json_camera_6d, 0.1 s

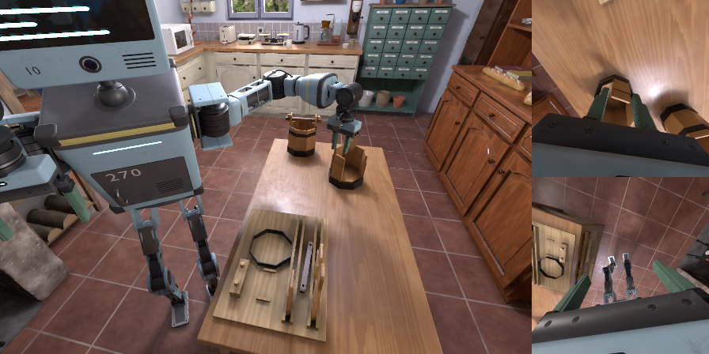R -392 82 442, 2 79 61, -94 22 -26, 110. L 287 -112 964, 3 79 61, -69 -43 59, 40. Base. Camera 1510, -2 -79 -61
{"right": {"position": [-0.392, 0.082, 0.442], "rotation": [0.337, 0.565, -0.753, -0.941, 0.220, -0.256], "gripper": 0.110}, "left": {"position": [0.287, -0.112, 0.964], "rotation": [-0.724, 0.433, -0.537, -0.689, -0.425, 0.587], "gripper": 0.040}, "base": [0.000, 0.000, 0.000]}

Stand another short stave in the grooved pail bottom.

{"right": {"position": [-0.391, 0.082, 0.442], "rotation": [0.337, 0.565, -0.753, -0.941, 0.221, -0.256], "gripper": 0.110}, "left": {"position": [0.268, -0.077, 0.915], "rotation": [-0.661, 0.469, -0.586, -0.750, -0.386, 0.537], "gripper": 0.040}, "base": [0.000, 0.000, 0.000]}
